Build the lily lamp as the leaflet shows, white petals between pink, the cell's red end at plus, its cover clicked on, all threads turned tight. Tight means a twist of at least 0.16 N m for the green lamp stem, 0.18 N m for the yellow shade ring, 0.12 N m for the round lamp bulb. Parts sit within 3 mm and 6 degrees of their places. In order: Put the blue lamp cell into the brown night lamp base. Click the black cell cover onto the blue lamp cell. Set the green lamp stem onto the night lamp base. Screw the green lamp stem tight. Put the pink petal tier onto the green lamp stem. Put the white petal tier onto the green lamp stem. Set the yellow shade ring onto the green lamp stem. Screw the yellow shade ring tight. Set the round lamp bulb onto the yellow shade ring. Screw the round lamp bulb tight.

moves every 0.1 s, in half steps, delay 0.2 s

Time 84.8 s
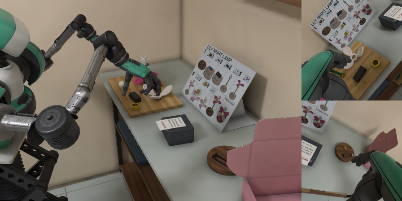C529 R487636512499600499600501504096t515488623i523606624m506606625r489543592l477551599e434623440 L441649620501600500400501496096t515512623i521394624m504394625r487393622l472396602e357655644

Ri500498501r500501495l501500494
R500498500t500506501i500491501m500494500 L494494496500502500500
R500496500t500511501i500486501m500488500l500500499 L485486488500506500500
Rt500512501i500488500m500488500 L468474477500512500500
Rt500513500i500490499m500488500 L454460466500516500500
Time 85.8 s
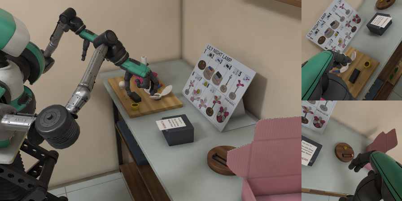C529 R487635512499600499600501504060t515509624i524582625m506585625r490540567l479539560e434623440 L429639611501600500401501511096t515512623i521394624m504394625r487393622l472396602e358654645

Rt500502500i500497500m500495500 L465470474499514503500
Rt500502500m500497500 L480484486
Rt500504499i500497499m500496499r500500499l500500499
Rt501516497i499492499m500491498r500500497l500500498 L497498499
Rt500503500i500498500m500498500r500500499l501500500
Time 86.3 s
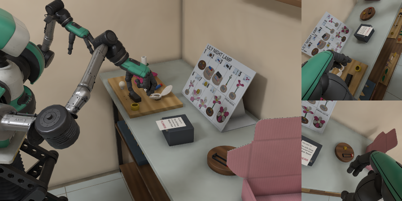C529 R487635512499600499600501504039t515519624i523573625m506574625r490540567l479539560e434623440 L418630603500600500403500525096t515512623i521394624m504394625r487393622l472396602e359648647

Rt500497501i500502501m500502501
Rr500500501l500500501
R498500501501500502500
R495504504503498503500
R491508510506496506500
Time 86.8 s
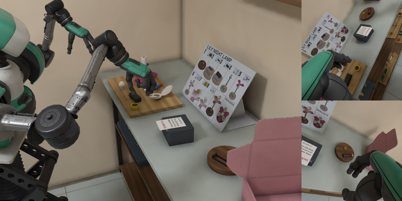C529 R487635512499600499600501504034t515523624i523571625m506572625r490540566l479539559e434623440 L418630603500600500403500525096t515512623i521394624m504394625r487393622l472396602e359648647

R486514516510494511500
R482518521512494517500e499508498
R477522525516492522500e499510496
R470522530521490524500e498512494
R465524534525490529500e498520494
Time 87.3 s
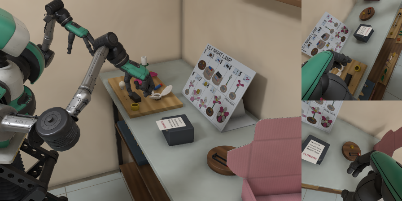C529 R484638516492599506599508507036t515522624i523572626m506572625r490540566l478539559e434625440 L418630603500600500403500525096t515512623i521394624m504394625r487393622l472396602e359648647

R458520536529490532500e498522494
R453516540533490537500e498524494
R448510544536490540500e498526494
R444502544540490545500e496530495
R441490543544492550500e493534492
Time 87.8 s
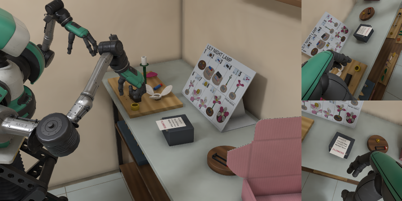C529 R474643525466591525594529520036t515522624i523572626m506572625r490540566l478539559e433629439 L418630603500600500403500525096t515512623i521394624m504394625r487393622l472396602e359648647

R440476541548494555500e493532492
R443464537549496559500e493534492
R450450533552496562500e491536493
R462436524554498568500e489538493
R473422514556502571500e488538491
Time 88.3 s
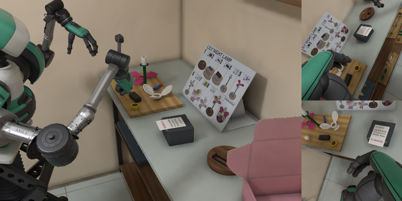C529 R458638537432554550573554542036t515522624i523572626m506572625r490540566l478539559e432637437 L418630603500600500403500525096t515512623i521394624m504394625r487393622l472396602e359648647

R490414502555504576500e486542490
R509406488556506580500e484542491
R531404474556506584500e482540492
R554408461555508588500e481540490
R578418451554510591500e482540492
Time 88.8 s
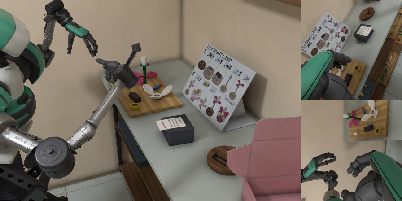C529 R452616541423480560538561569036t515522624i523572626m506572625r490540566l478539559e429646435 L418630603500600500403500525096t515512623i521394624m504394625r487393622l472396602e359648647

R599432445551512594500e482536492
R621452446546512598500e485528495
R637478455539514603500e489518498
R648510474531516608500e496508499
R651544499517518611500e503496503
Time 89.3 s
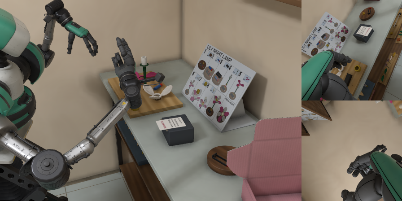C529 R474594528473412539505540592036t515522624i523572626m506572625r490540566l478539559e425654433 L418630603500600500403500525096t515512623i521394624m504394625r487393622l472396602e359648647

R642574521503520609500e511484507
R620592533492518603500e515474507
R597602533484518597500e517466507
R576602521480516592500
R555592510478516587500
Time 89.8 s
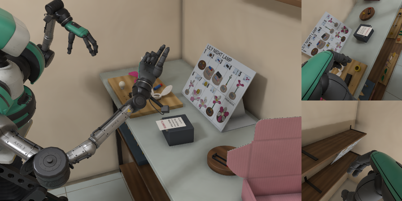C529 R515608528565428524491524597036t515522624i523572626m506572625r490540566l478539559e427651435 L418630603500600500403500525096t515512623i521394624m504394625r487393622l472396602e359648647

R538580499479516582500e515458507
R520566491481514577500e515456507
R503552484484512574500e512456504
R487540477485510571500e510458503
R473530473489508570500
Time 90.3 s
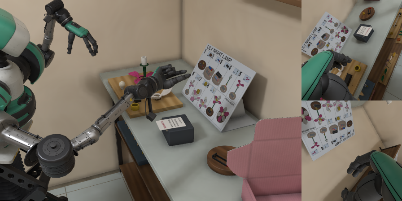C529 R528630529597486521484530594036t515522624i523572626m506572625r490540566l478539559e430643436 L418630603500600500403500525096t515512623i521394624m504394625r487393622l472396602e359648647

R466524470491508569500
R460526466493508569500
R458528460495510568500
R457538452496514572500e502478499
R461548440500522577500e501482497
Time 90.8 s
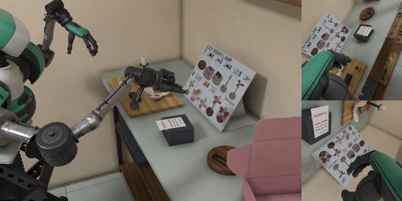C529 R521641522589544513474525593036t515522624i523572626m506572625r490540566l478539559e432634437 L418630603500600500403500525096t515512623i521394624m504394625r487393622l472396602e359648647

R467564427504532582500e498492494
R475570420506538581500e496502495
R483570423507540572500e495506493
R491564433507538559500e495510493
R495554444504536547500e495510493
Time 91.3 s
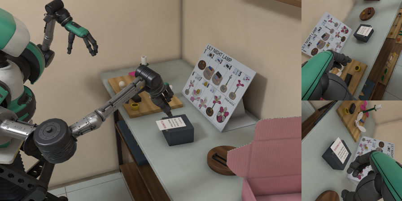C529 R510656507544590502483506598036t515522624i523572626m506572625r490540566l478539559e432631435 L418630603500600500403500525096t515512623i521394624m504394625r487393622l472396602e359648647

R494544453503530537500 L500498500
R493534464501524527500
R495524474501516521500
R498514484500510513500
hold
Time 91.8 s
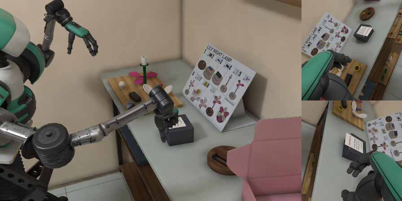C529 R506669493506600500510499600036t515522624i523572626m506572625r490540566l478539559e431634433 L418630603500600500403500525096t515512623i521394624m504394625r487393622l472396602e359648647

hold
hold
hold
R502504495500494500500
R505512492500486500500
R512522487499476503500
